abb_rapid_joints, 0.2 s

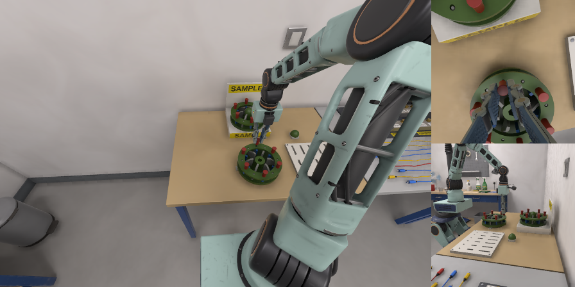R joints 36 28 30 110 -18 47 5, 477 -90 916, 0 0 -100, -1 -100 0, 17. Torso joints 330. Base. Camera -2 130 1462, 65 -4 -76, -6 -100 0
MoveAbsJ [35.5,27.8,29.9,109.6,-18.5,47.5,4.9], vmax, fine, tool0;
g_MoveTo 16.7;
Set_torso [329.8];
Set_base [0.0,0.0,0.0];

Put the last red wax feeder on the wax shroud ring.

MoveAbsJ [35.5,27.8,29.9,109.6,-18.6,47.4,4.8], vmax, fine, tool0;
g_MoveTo 0.0;
Set_base [-0.1,-0.1,0.0];
